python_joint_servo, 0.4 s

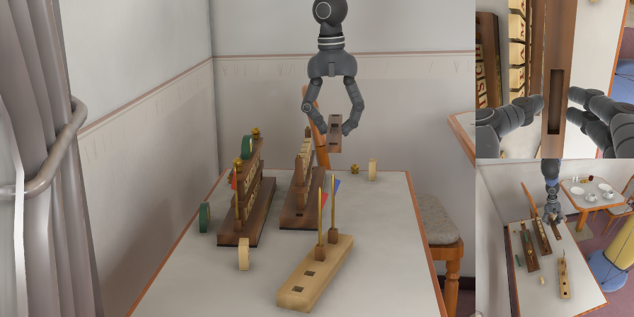R joints 90 63 -108 115 -74 -6 -22, 613 -416 210, -4 1 -100, -95 30 4, 28, tips 0 -25 176, 15 25 178, -15 25 178. Torso joints 857. Base. Camera 979 854 541, -10 -95 -29, -99 12 -5
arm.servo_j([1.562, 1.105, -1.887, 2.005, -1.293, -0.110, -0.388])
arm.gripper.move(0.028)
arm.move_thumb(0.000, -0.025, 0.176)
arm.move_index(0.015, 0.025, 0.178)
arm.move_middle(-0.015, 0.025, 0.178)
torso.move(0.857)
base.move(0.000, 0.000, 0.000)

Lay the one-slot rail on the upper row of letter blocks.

arm.servo_j([1.584, 1.158, -1.907, 1.901, -1.283, -0.081, -0.532])
arm.gripper.move(0.013)
arm.move_thumb(0.000, 0.002, 0.164)
arm.move_index(0.015, 0.003, 0.170)
arm.move_middle(-0.015, 0.004, 0.170)
torso.move(0.855)
